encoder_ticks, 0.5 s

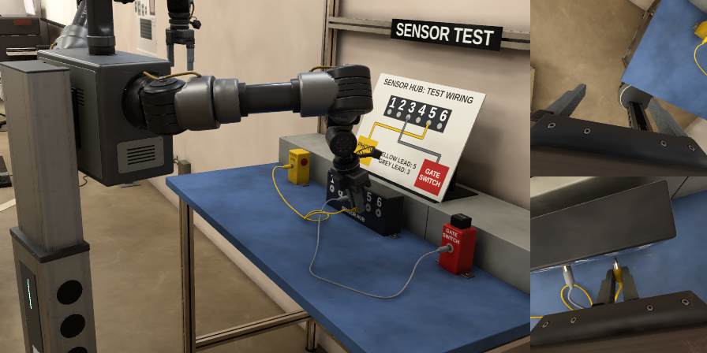R joints 101 45 -119 100 -60 -14 -24, 591 -366 928, 33 -7 -94, -22 -97 0, 13. L joints 147 33 -140 89 -81 45 129, 513 386 1235, 0 0 -100, 0 -100 0, 110. Torso joints 758. Base. Camera -560 -1304 1478, 62 72 -31, 76 -65 2
3199,2559,697,3187,1362,1889,1778,13,3717,2425,456,3062,1130,2555,3514,110,758,0,0,2048

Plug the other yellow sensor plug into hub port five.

3189,2540,700,3122,1374,1914,1739,0,3711,2421,455,3054,1131,2556,3511,110,758,0,0,2048
